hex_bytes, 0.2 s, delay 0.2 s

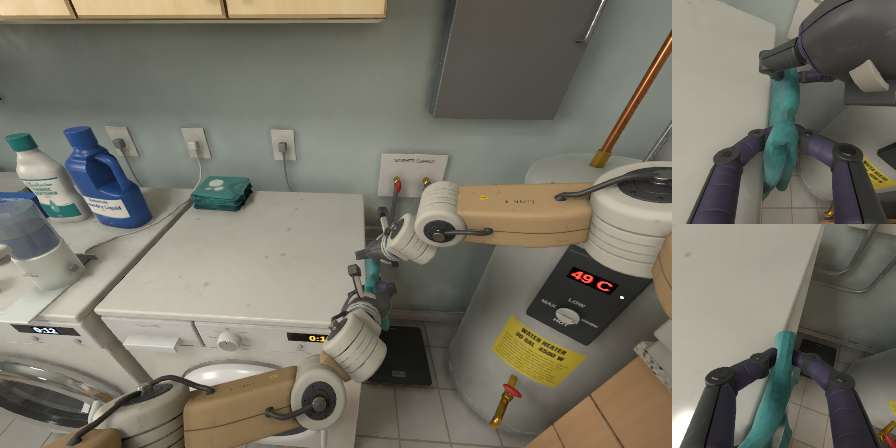R 91 454 498, -16 74 65, 97 2 22, 3, tips 0 -11 145, 0 8 145. L 81 462 404, 24 45 86, 92 -38 -6, 3, tips 0 12 145, 0 -8 144. Base. Head -3 36. Camera 493, 0 58 81, 100 0 0

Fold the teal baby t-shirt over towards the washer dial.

8157938227BF81873EFFF8008008008008008008237A57F282A81E73AFFF800800800800800800800800800800800
